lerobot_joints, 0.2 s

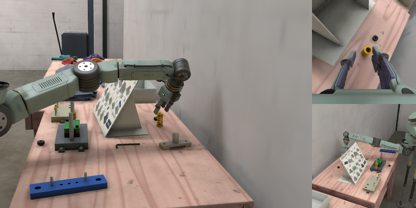R joints -10 109 111 41 -81 -103 54, 924 38 95, 8 60 -79, 96 16 22, 44. Torso joints 603. Base. Camera 48 -1152 497, 56 79 -25, 82 -57 4
{"j1.pos": -10.3, "j2.pos": 108.8, "j3.pos": 110.5, "j4.pos": 41.3, "j5.pos": -81.5, "j6.pos": -103.2, "j7.pos": 53.6, "grip.pos": 37, "t1.pos": 602.9, "forward.pos": 0.0, "left.pos": 0.0, "turn_left.pos": 0.0}

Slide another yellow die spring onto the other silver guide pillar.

{"j1.pos": -9.0, "j2.pos": 107.9, "j3.pos": 113.1, "j4.pos": 38.3, "j5.pos": -78.8, "j6.pos": -102.1, "j7.pos": 64.0, "grip.pos": 37, "t1.pos": 603.0, "forward.pos": 0.0, "left.pos": 0.0, "turn_left.pos": 0.0}
